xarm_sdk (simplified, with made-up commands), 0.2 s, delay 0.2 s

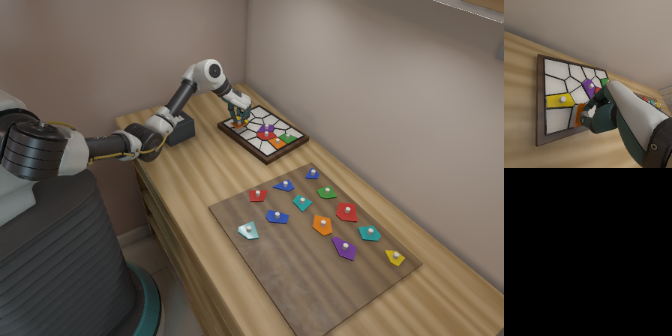R 684 -256 70, 0 0 -100, 62 -79 0, 2, tips 15 33 125, 16 57 126, 6 44 68, -10 41 60, -21 40 55. Base. Camera -162 -820 772, 63 37 -68, 54 -84 4
arm.set_servo_cartesian([683.8, -255.6, 70.0, -179.8, 0.2, 38.0])
arm.set_gripper_position(21)
arm.move_thumb(15.3, 33.1, 124.8)
arm.move_index(15.9, 57.0, 126.0)
arm.move_middle(6.2, 43.7, 68.3)
arm.move_ring(-9.8, 41.5, 60.4)
arm.move_little(-21.0, 40.0, 54.9)
base.move(0.0, 0.0, 0.0)

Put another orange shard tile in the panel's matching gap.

arm.set_servo_cartesian([684.4, -257.8, 67.0, -179.8, 0.2, 38.0])
arm.set_gripper_position(4)
arm.move_thumb(15.8, 39.3, 123.3)
arm.move_index(16.9, 51.0, 124.3)
arm.move_middle(6.2, 43.6, 68.5)
arm.move_ring(-9.9, 41.7, 60.2)
arm.move_little(-20.5, 40.0, 54.9)
base.move(0.1, 0.0, 0.0)
